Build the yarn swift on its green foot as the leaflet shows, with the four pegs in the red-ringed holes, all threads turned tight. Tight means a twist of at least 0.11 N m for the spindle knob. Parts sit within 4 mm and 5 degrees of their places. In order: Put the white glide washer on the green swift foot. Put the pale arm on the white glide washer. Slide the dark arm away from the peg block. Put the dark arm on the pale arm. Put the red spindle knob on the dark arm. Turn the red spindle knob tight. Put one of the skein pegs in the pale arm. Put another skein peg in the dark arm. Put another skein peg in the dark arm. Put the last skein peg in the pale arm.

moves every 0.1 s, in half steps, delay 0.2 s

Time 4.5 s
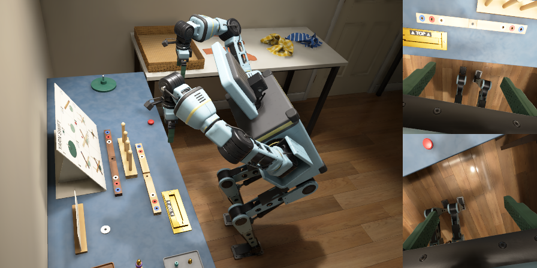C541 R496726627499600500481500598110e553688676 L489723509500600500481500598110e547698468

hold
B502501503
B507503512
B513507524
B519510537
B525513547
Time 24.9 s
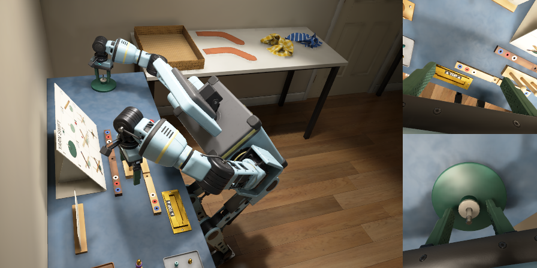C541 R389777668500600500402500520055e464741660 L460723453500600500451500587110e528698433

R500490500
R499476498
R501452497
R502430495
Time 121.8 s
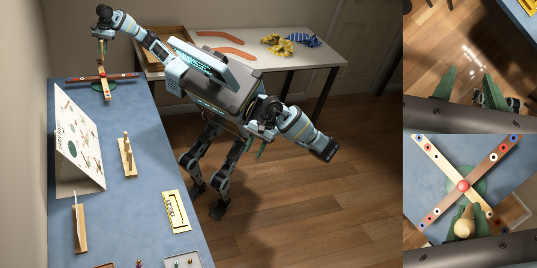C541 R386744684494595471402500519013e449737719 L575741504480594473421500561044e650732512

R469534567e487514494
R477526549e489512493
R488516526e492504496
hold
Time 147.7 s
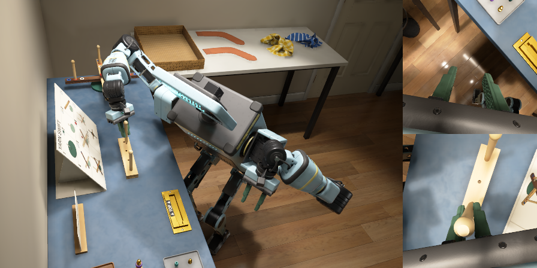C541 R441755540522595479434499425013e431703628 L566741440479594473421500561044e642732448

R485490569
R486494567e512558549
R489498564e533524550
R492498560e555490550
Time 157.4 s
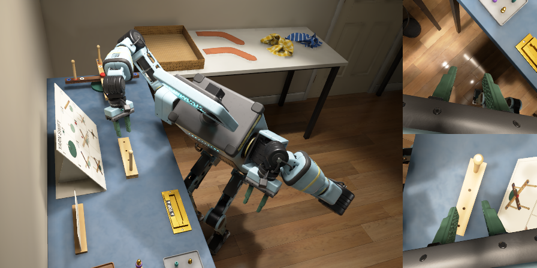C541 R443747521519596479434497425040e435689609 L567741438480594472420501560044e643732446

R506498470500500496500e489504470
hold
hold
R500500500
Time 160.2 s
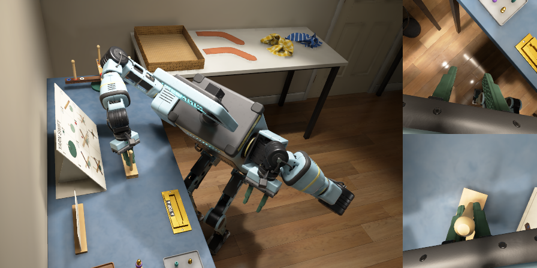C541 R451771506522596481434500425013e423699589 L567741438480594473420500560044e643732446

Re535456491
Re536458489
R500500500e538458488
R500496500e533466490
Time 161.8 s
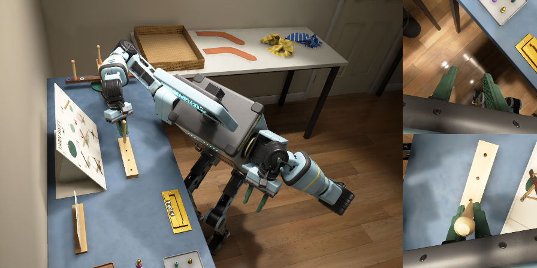C541 R439756540522595479434499425013e428712628 L567741438480594473420500560044e643732446

R480496554
R482496549e487584516
R484498538e493560509
R489498528503500501500
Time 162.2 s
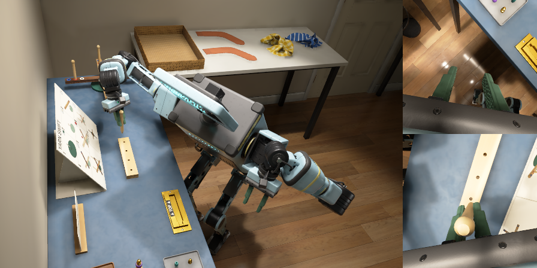C541 R434755553522595480434499425013e425732635 L567741438480594473420500560044e643732446

R491498527
R491498527
R491498527
R491498527
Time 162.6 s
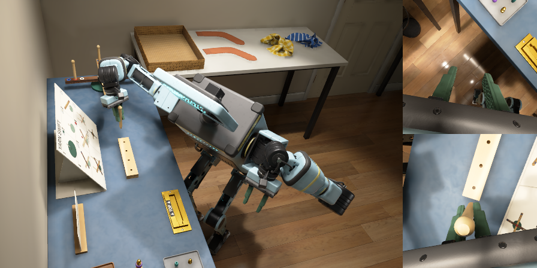C541 R432755559522596480434500425013e429731640 L567741438480594473420500560044e643732446

R489496528
R480494550
R470490579
R463488597
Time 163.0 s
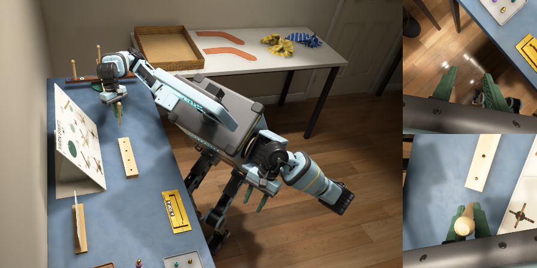C541 R429754567522596480434500425013e438726647 L567741438480594473420500560044e643732446

R462488599
R462490599
R462490599e558482525
R462490599e557466515
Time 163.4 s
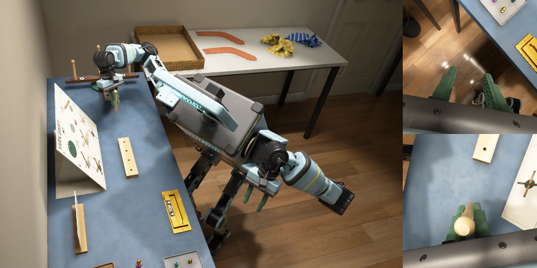C541 R421752588522595479434499425013e453723657 L567741438480594473420500560044e643732446

R462490599e550462507
R459494598e532480505
R459500596e518490504
R456510595e512484498
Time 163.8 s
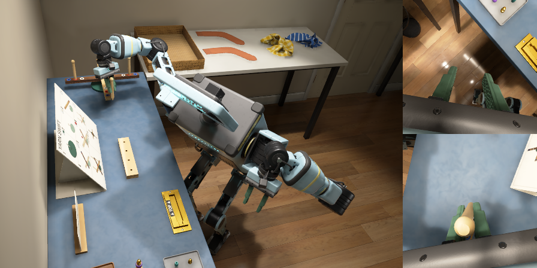C541 R413750610522595479434499425013e464718660 L567741438480594473420500560044e643732446

R457516591e503488497
R464514575e496490495
R471514555e495484491
R484508532e497484491
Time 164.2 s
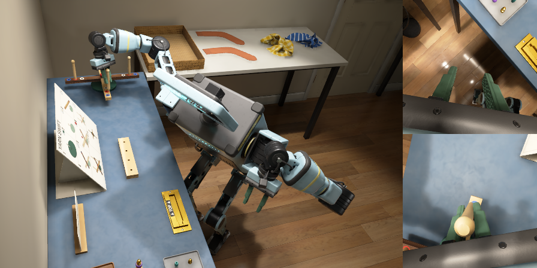C541 R405752629522595479434499425013e465716660 L567741438480594473420500560044e643732446

R493502511503500501500
hold
R499500498
hold
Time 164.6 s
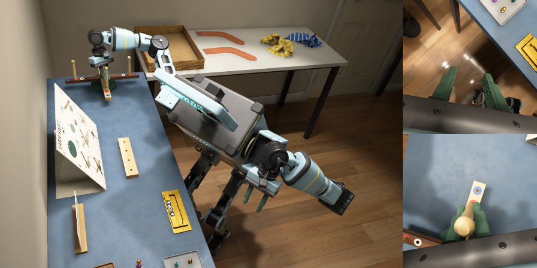C541 R403753634522596480434500425013e465714659 L567741438480594473420500560044e643732446

hold
hold
R499500498
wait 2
R496514501
R494528502
R496530501
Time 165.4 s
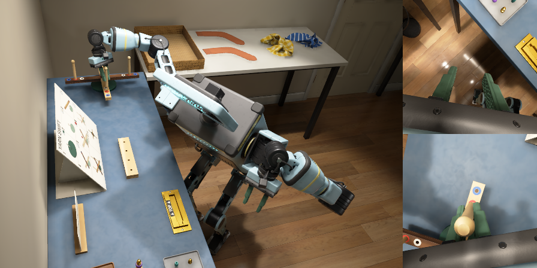C541 R403754633522596481434500425013e465714659 L567741438480594473420500560044e643732446

R498526501
R500522500
R500522500
hold
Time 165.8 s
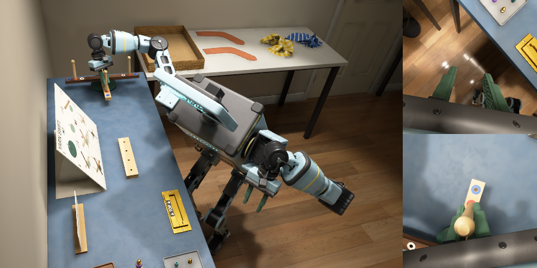C541 R402760634522596481434500425013e464716660 L567741438480594473420500560044e643732446

R500504500
hold
hold
hold
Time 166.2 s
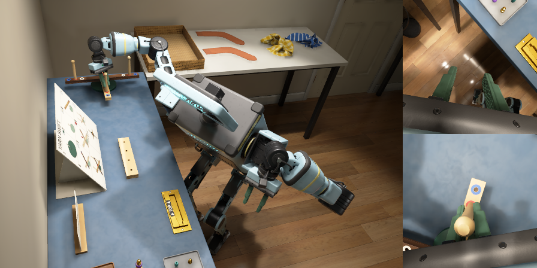C541 R402762634522596481434500425013e464717660 L567741438480594473420500560044e643732446

hold
hold
hold
R500500500500500500527
hold
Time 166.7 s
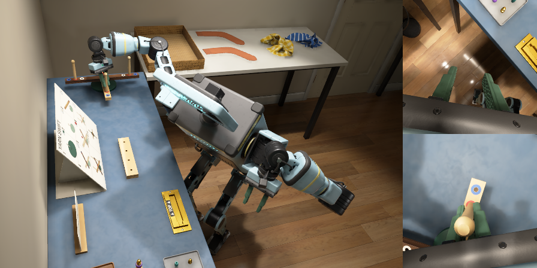C541 R402762634522596481434500425013e465717660 L567741438480594473420500560044e643732446

hold
hold
R500498500
R494488507
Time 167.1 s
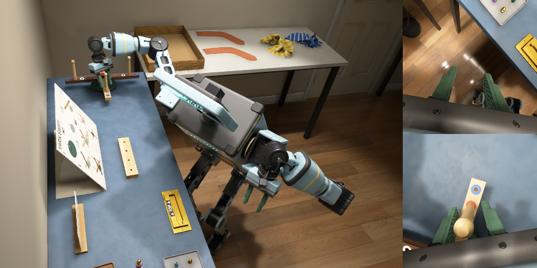C541 R402762634522596481434500425040e465717660 L567741438480594473420500560044e643732446

R484476514
R472456523e476476481
R465436528e469460469
R469420526e470448460
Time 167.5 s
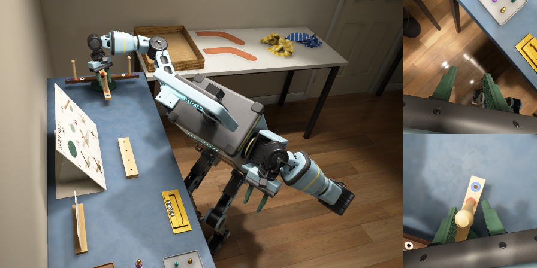C541 R400758636522596480434500425040e462714658 L567741438480594473420500560044e643732446

R475412520e471448455
R487422511500500500500e479460465
R496442501
R500470500
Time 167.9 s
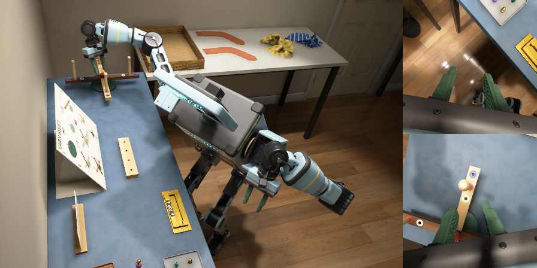C541 R394740641522596481434500425040e456704649 L567741438480594473420501560044e643732446

R500492500
hold
hold
R500500500
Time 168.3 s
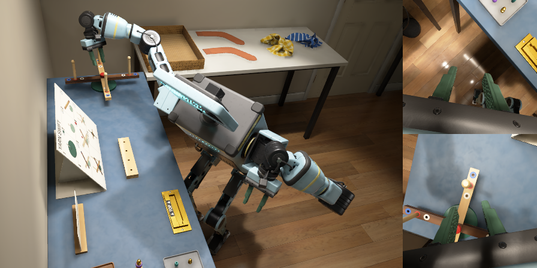C541 R393735641522596480434500425040e455703648 L567741438480594473420500560044e643732446

hold
hold
hold
hold
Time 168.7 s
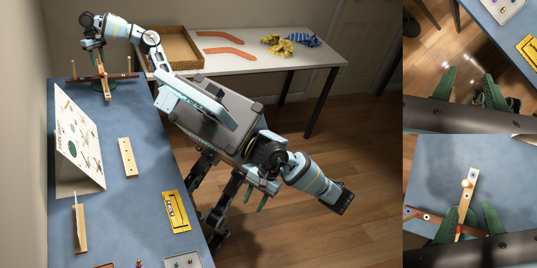C541 R393735641522596480434500425040e455703648 L567741438480594473420500560044e643732446

hold
hold
hold
hold
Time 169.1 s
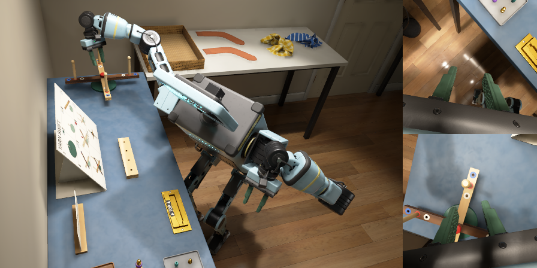C541 R393735641522596480434500425040e455703648 L567741438480594473420500560044e643732446

done
